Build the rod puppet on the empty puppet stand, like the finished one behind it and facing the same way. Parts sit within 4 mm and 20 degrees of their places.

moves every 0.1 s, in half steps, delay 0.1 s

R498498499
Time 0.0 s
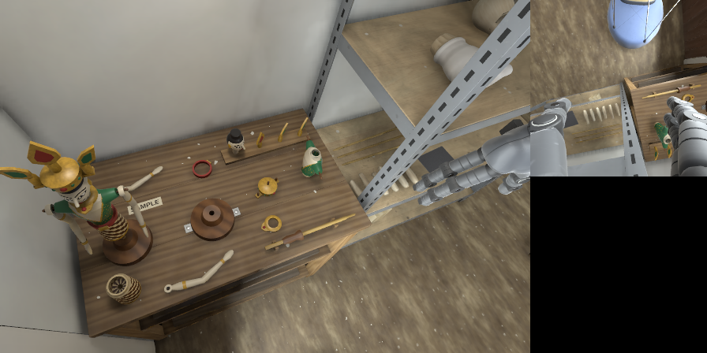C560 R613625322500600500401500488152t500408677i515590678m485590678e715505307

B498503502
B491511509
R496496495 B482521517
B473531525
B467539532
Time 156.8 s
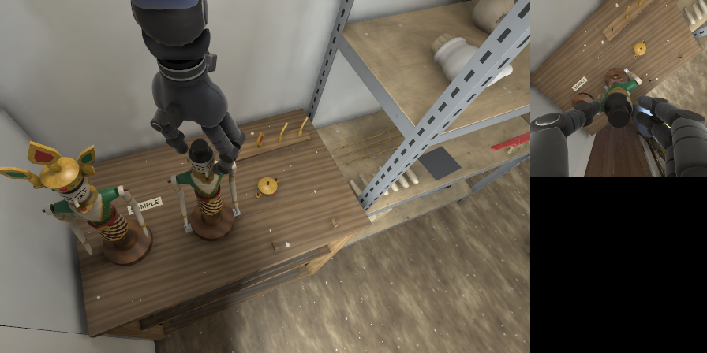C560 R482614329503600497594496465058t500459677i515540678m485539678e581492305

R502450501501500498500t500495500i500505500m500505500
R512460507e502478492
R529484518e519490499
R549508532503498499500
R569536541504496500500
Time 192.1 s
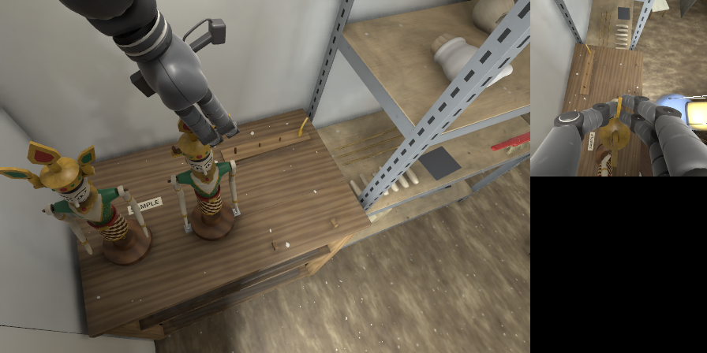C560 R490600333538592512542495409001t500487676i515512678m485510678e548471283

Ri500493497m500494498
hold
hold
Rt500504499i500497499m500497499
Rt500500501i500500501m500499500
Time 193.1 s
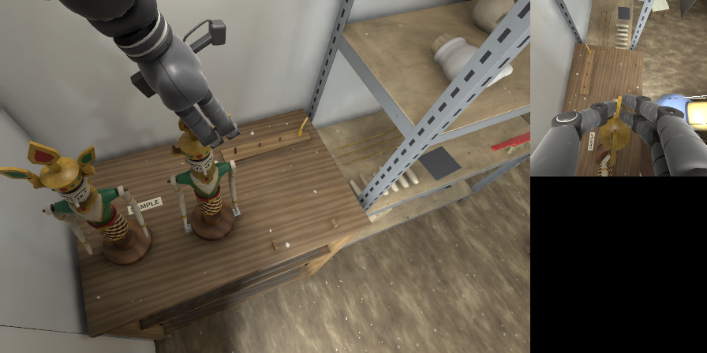C560 R490600333538592512542495409011t500483677i515517678m485515678e548471284

Rt500497500
hold
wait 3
R494486494
R488472493
R484460491
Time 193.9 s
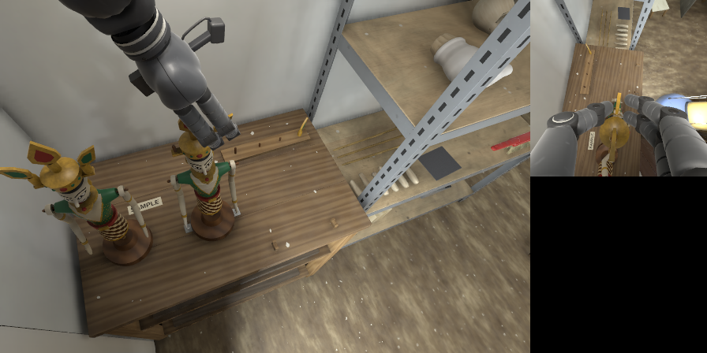C560 R489598333538592512542495409016t500480677i515519678m485519678e547470283

R487456490501502498500t500498500i500502500m500502500
R507466495503506499500
R536484502506510501500m500502500
R570502514514522503500e557492525
R595514528522534505500e576498536
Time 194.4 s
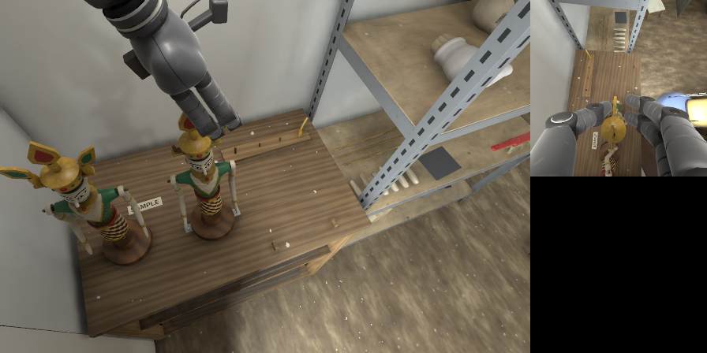C560 R495592333538591514534500406020t500478677i515521678m485521678e554465283

R605526538527544508500e586510543
R604534547531552510500e586522548
R596540554534558512500e578532546
R585542561538560514500
R574546564540560515500
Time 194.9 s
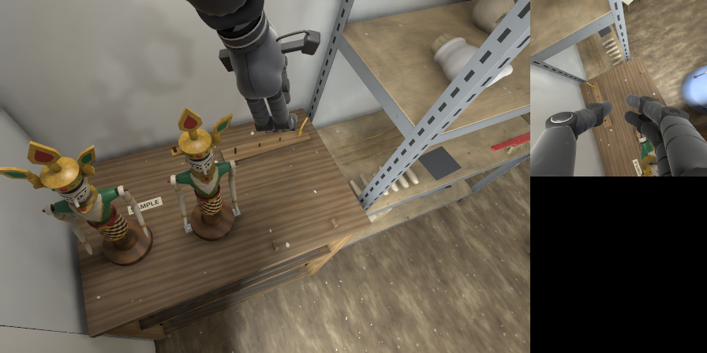C560 R522602348537590522485529406020t500478677i515521678m485521678e577469294

R564548566539560517500
R554552567538560519500e540554536
R547554568538558521500e530556533
R539556570538558521500
R534560570537558523500
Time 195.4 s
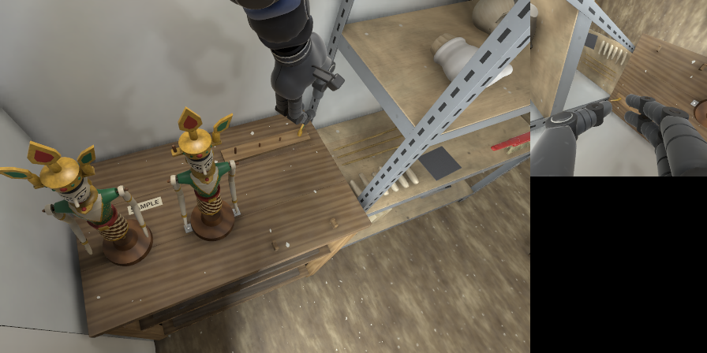C560 R536617367537587532434548443020t500478677i515521678m485521678e588483303

R527566570538558526500
R519570568538556526500e518590533
R515576568540556527500e517608535
R510584565539556529500
R507596561538554530500
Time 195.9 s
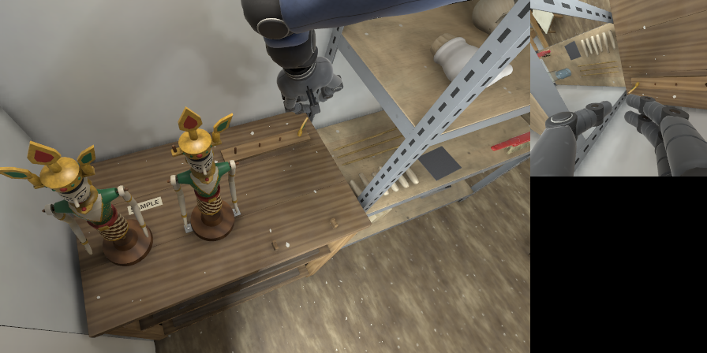C560 R542637387536584541408538502020t500478677i515521678m485521678e593506311

R501604556537552532500
R497612546535548531500e486610513
R497614535530544528500
R494604519526534524500e501622507
R495588509520524518500e523626504
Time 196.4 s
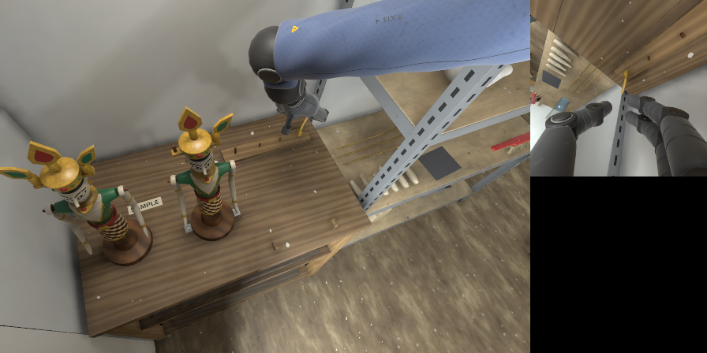C560 R542666399534580549413507549020t500478677i515521678m485521678e591534315

R499560502512512511500e516592500
R499536497
R495512497
hold
R497498496500500500500
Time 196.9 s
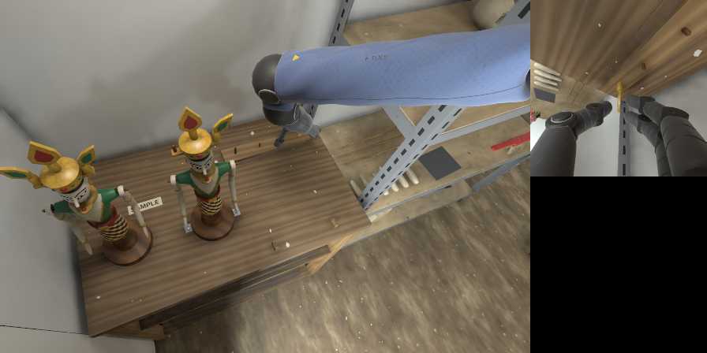C560 R542676399533579551416500554020t500478677i515521678m485521678e593546315

hold
hold
hold
R504504505
R508514514
R513530521500498500500
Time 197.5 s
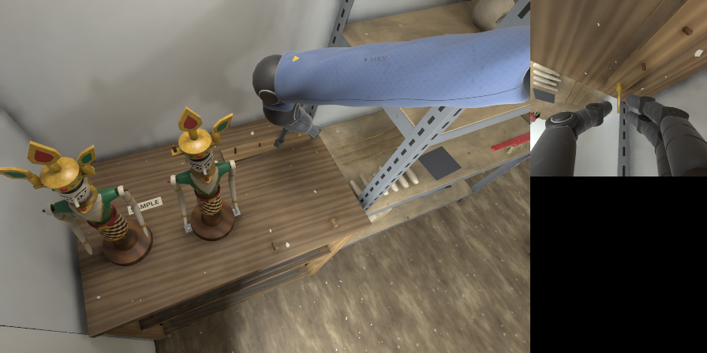C560 R543678401534579551416501554020t500478677i515521678m485521678e593548314

R516536525
R516532520e507546495
R509520512e509542496
R504506505e506526497
hold
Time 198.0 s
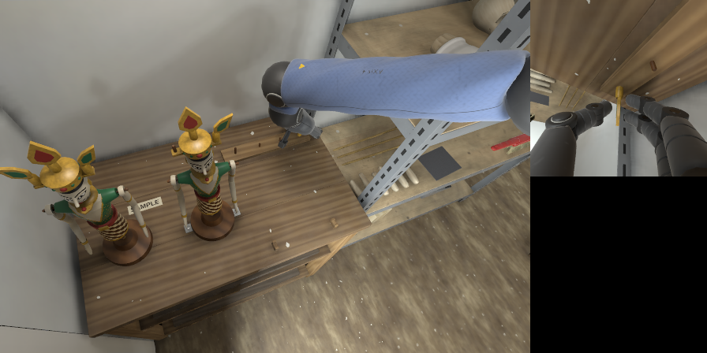C560 R546686406533579551415501553020t500478677i515521678m485521678e594555314

R497494496502500501500
Rt500505500i500495500m500495500
Ri500494500
Rt500506500i500494500m500494500
Rt500506500i500494500m500494500
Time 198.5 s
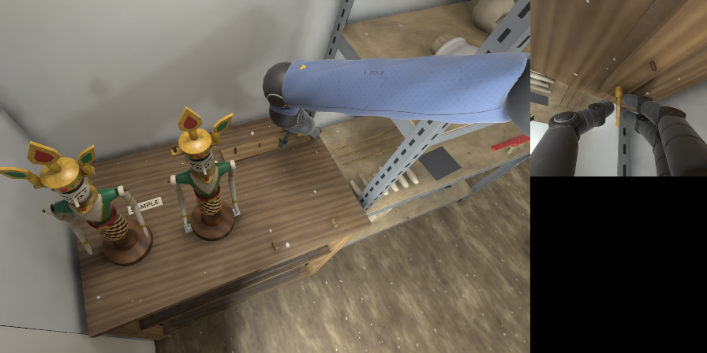C560 R546685406533579552415500553011t500483677i515516679m485516678e595555314

Rt500505500i500494500m500494500
Rt500506500i500494500m500494500
Rt500501499i500499499m500494499
R501496498t500504498i500496498m500498498
Rt500507497i500494497m500496498
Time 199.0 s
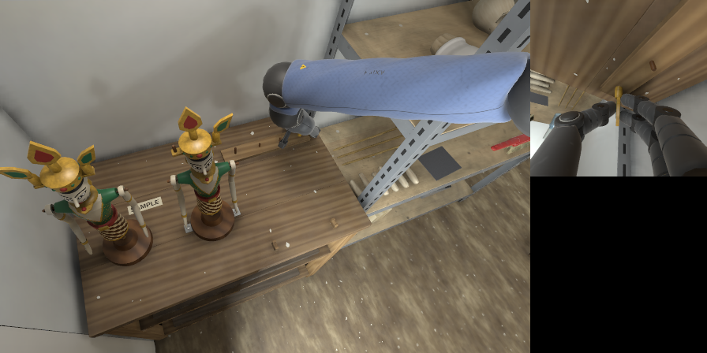C560 R546685406533579552415500553003t500486677i515513679m485511679e595555314

Rt500509496i500492496m500495497
Ri500492497
hold
hold
hold
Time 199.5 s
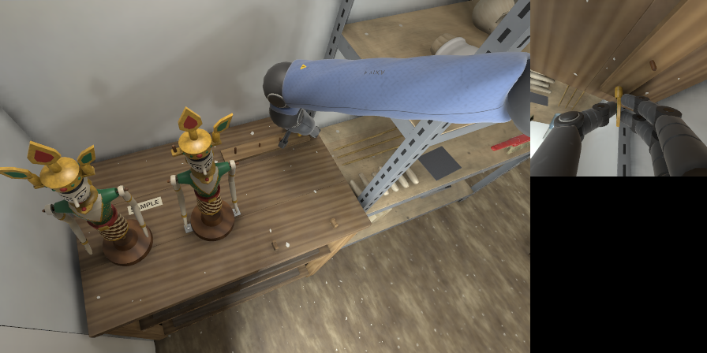C560 R546685406532579552415500553002t500488676i515513678m485511678e595555314

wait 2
R499484497
R499472497
R497454496
R493438496498498499500
R480414495494492499500e500450504
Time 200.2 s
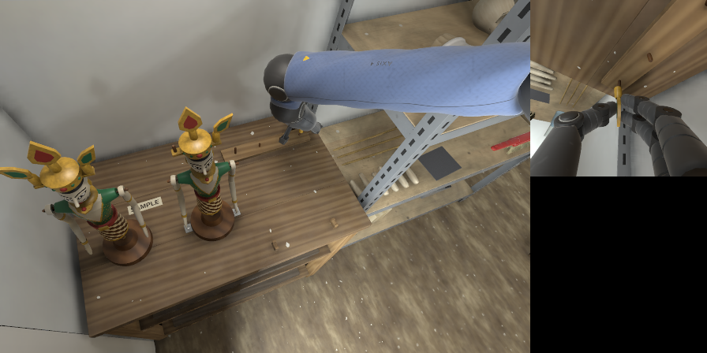C560 R545677406532579552415500553002t500488676i515512678m485512678e597550315

R467396493488484498500
R453386490483478497500
R444384485481474496500
R436384480479468497500e489434499
R434386479479466497500e487430495
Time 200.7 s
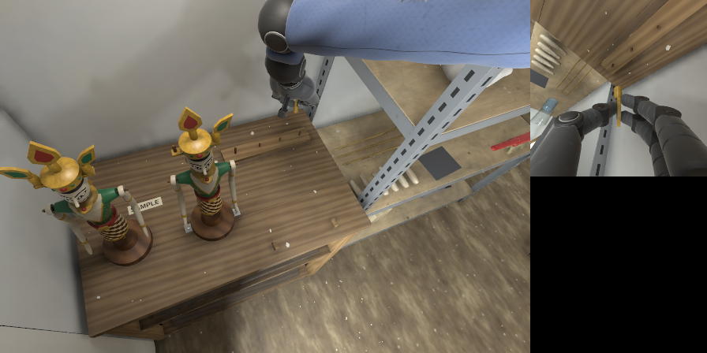C560 R533649403523586546406508533002t500488676i515512678m485512678e599531315

R433388476478462499500e487434495
R433390472476458498500
R435390468477456501500
R434392466478454502500
R435392464478450502500e491444488
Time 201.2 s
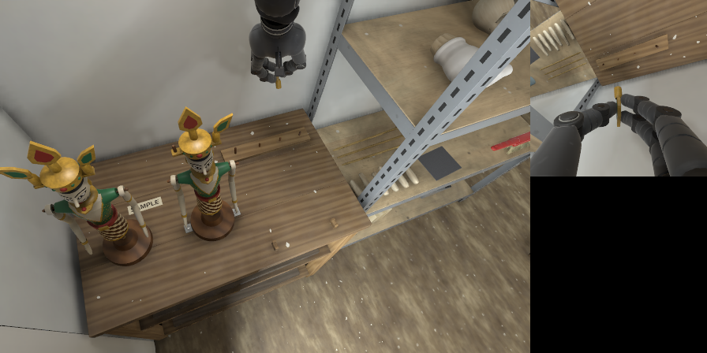C560 R515621396508593535401511493002t500488676i515512678m485512678e599513313

R436394459479448504500e484438487
R436394455481446505500e485430482
R440396452482446508500e485434482
R439396450483444509500e491446483
R441398446486444513500e496456486
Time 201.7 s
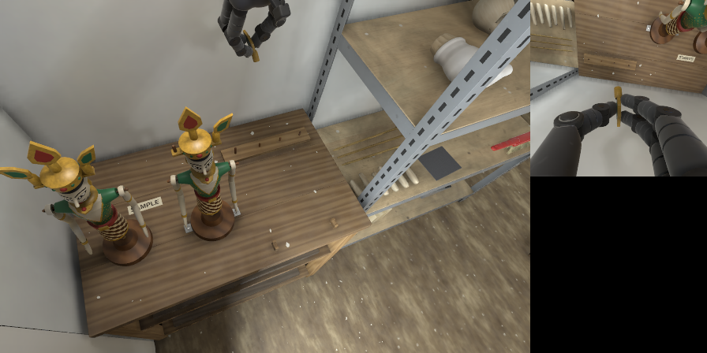C560 R499594384490598519417502445002t500488676i515512678m485512678e598494309

R442402440488444514500
R442404436489444515500
R441406430491444516500
R443412425494446519500
R447418415495448520500
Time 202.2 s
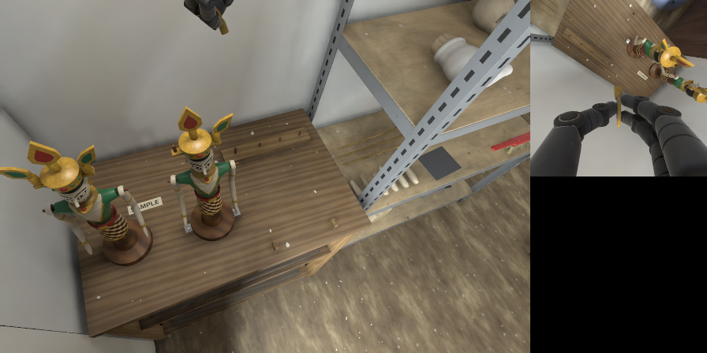C560 R483569367472596502455488412002t500488676i515512678m485512678e600484305

R450428408495450520500
R453442403497452521500
R458464399499456522500
R466500401500462521500
R476534408500466521500
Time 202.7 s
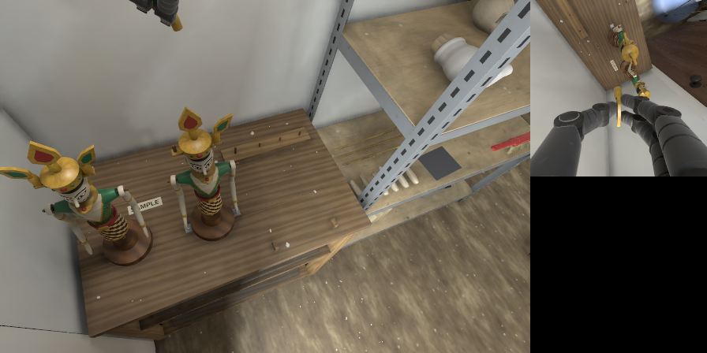C560 R472558341458590487497484401002t500488676i515512678m485512678e609483305

R484570422500466521500
R492596441502466522500
R496614459503470520500
R499618472502474517500e528586523
R501602482501480514500e522572517
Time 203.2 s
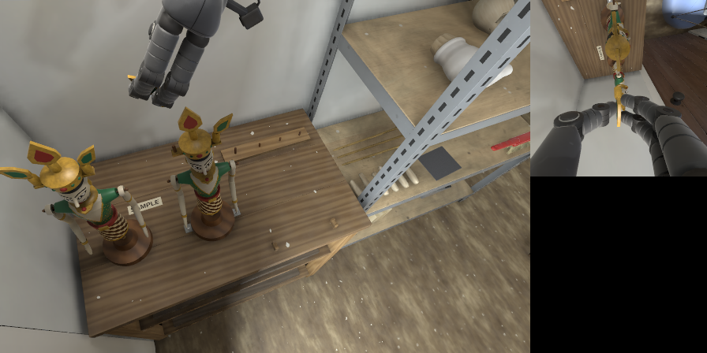C560 R469582328449583476527489404002t500488676i515512678m485512678e618502311

R501580489502486513500e514558512
R499550493
R500528496501498503500
R499510497
hold
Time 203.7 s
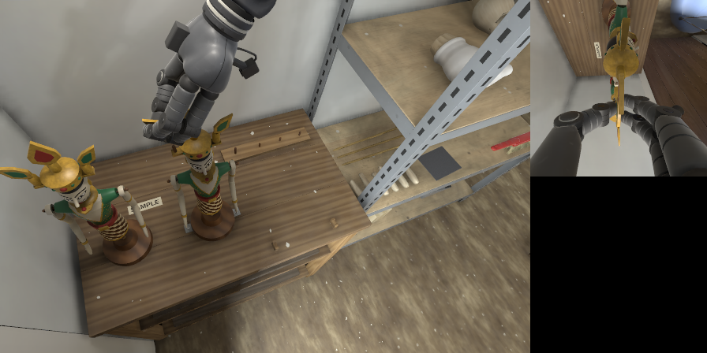C560 R469595326446580473534491406002t500488676i515512678m485512678e620510312

hold
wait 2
R500500496497498498500
R500502496492496498500
R500504496490494497500
R500504496491494495500
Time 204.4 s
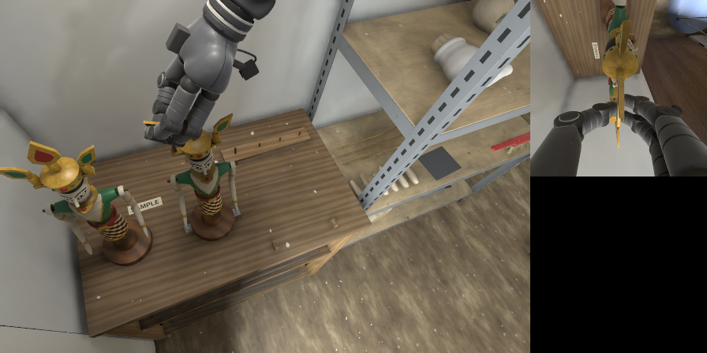C560 R470596326448579469536487407002t500488676i515512678m485512678e618511313

R498508495
R498514495498498499500
R502518497
R502518497
R500516496
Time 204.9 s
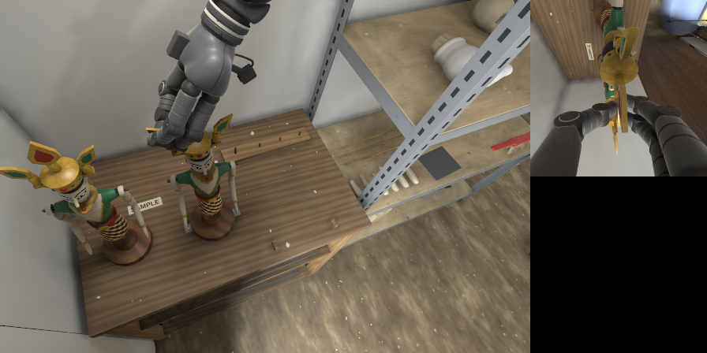C560 R470600326450579465538484409002t500488676i515512678m485512678e616513313

R500512496
hold
R499500497
hold
hold
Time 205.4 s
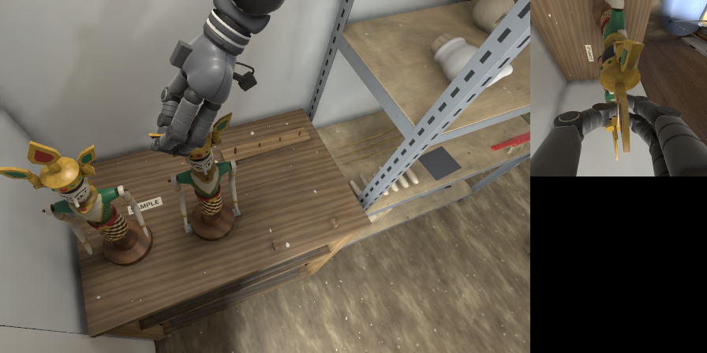C560 R470602326450579465538484409002t500488676i515512678m485512678e616514313

hold
R497498496503498495500
R496500495505496491500
R494502494
R498506495
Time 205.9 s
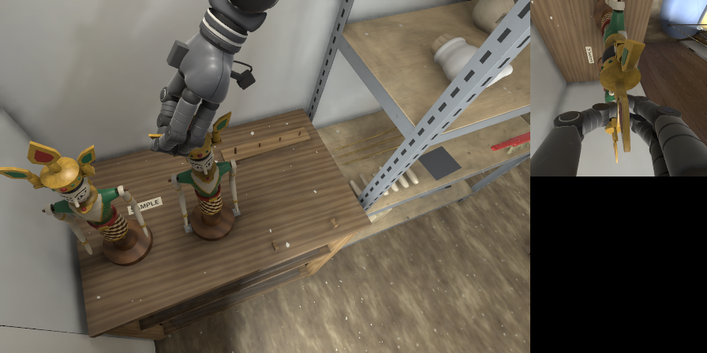C560 R470603326453581466539484409002t500488676i515512678m485512678e612512313

R502504497
R502502497
Rt500506498m500492497
hold
hold
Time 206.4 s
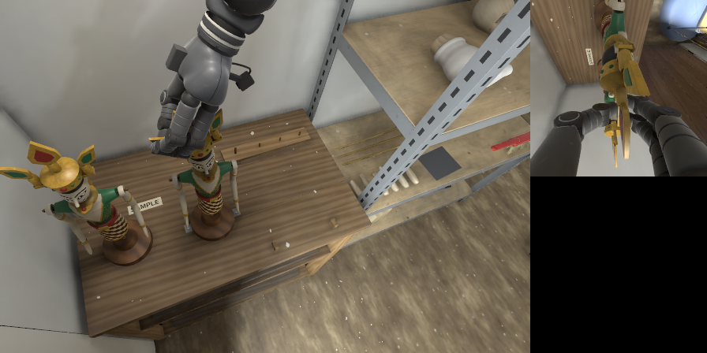C560 R470604326454582466539484409002t500488676i515512678m485512678e612512313

hold
hold
R499498497
hold
hold
